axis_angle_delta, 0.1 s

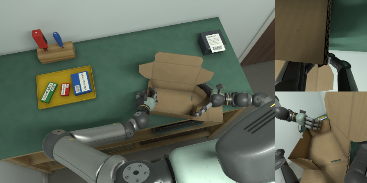R 444 -128 895, 34 93 -16, 89 -37 -25, 126, tips 0 -103 125, 23 93 134, 0 101 129, -23 97 132. L 518 84 890, 74 -34 -57, 40 92 -3, 8, tips 0 14 145, 23 -17 146, 0 -12 147, -23 -6 146. Base. Camera 48 245 2004, 40 -9 -91, -22 -98 0

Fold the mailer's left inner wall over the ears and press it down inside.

right position: 0.5 -0.3 0.1; rotation: 0.87 0.08 -0.48 0.7; thumb: 0.0 0.0 0.0; index: 0.0 -1.1 0.7; middle: 0.0 0.0 0.0; ring: 0.0 0.2 -0.2
left position: -0.1 0.0 -0.2; rotation: 0.71 0.66 -0.25 0.2; gripper: 0.0; thumb: 0.0 -0.6 -0.2; index: 0.0 0.0 -0.1; middle: 0.0 0.5 -0.2; ring: 0.0 0.2 -0.1
base: 0.0 0.0 0.0
